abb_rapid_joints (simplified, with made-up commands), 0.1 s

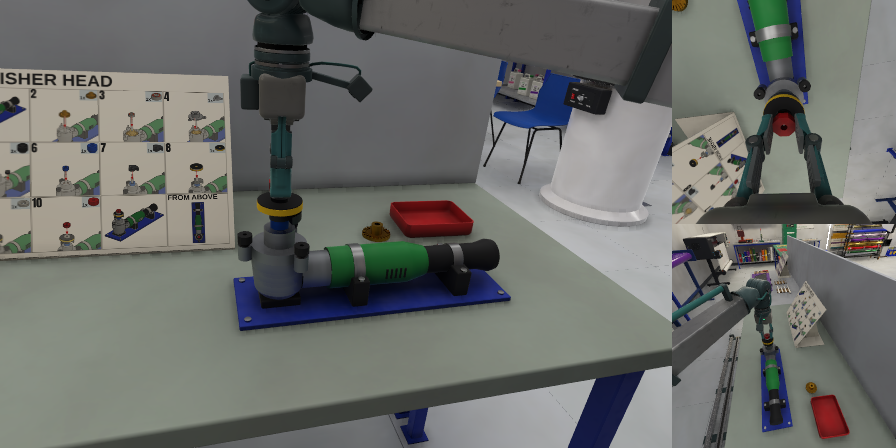R joints 38 96 226 226 0 -96 149, 762 -562 188, 0 0 -100, 13 99 0, 27. Torso joints 687. Base. Camera 846 -4 403, -25 -86 -44, -97 25 7
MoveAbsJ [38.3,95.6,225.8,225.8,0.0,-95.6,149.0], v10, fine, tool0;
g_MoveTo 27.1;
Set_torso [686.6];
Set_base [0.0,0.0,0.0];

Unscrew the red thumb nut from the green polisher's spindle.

MoveAbsJ [38.3,95.6,225.8,225.8,0.0,-95.6,136.5], v10, fine, tool0;
g_MoveTo 23.4;
Set_base [-0.2,0.0,0.0];
